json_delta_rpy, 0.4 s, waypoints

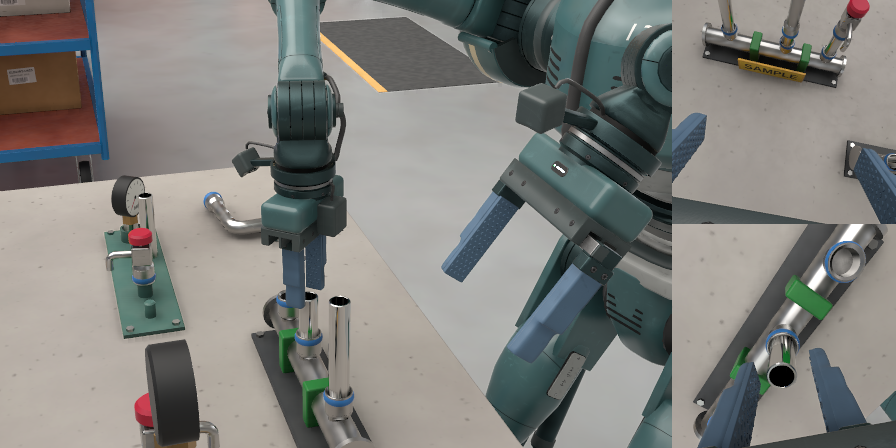R 484 -60 141, 0 2 -100, -84 -54 -1, 38. L 531 301 316, 57 -15 -80, -26 -97 0, 110. Base. Camera 954 764 669, -48 -77 -43, -85 52 1

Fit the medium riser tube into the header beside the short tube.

{"right": {"position": {"x": 6.5, "y": -81.3, "z": 25.0}, "rotation": {"roll": 0.1, "pitch": 0.1, "yaw": 0.7}}, "left": {"position": {"x": 0.4, "y": -0.5, "z": -0.4}}, "base": {"forward": -0.5, "left": 0.0, "turn_left": 0.0}}
